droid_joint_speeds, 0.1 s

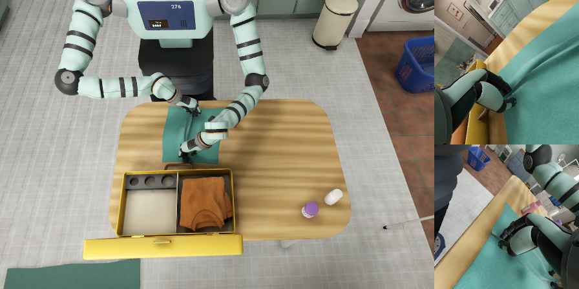R joints 75 33 -92 117 55 -49 47, 310 65 11, 0 3 -100, 15 99 3, 3, tips 13 33 102, 17 47 103, 3 51 103. L joints 43 24 -29 86 91 -90 -17, 502 62 11, 1 -2 -100, -16 99 -2, 11, tips 13 -29 103, 18 -52 104, 4 -53 104. Torso joints 236. Base. Camera 960 151 981, -46 1 -89, 2 100 1

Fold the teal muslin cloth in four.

[0.00, 0.00, 0.00, -0.01, 0.01, 0.01, -0.01, 0.73, -0.002, -0.018, -0.001, -0.001, 0.018, 0.002, 0.000, 0.013, 0.001, 0.00, 0.00, 0.00, -0.01, 0.00, 0.00, -0.01, 0.72, 0.000, 0.000, 0.000, 0.000, 0.000, 0.000, 0.000, 0.000, 0.000, 0.000, 0.000, 0.000, 0.00]
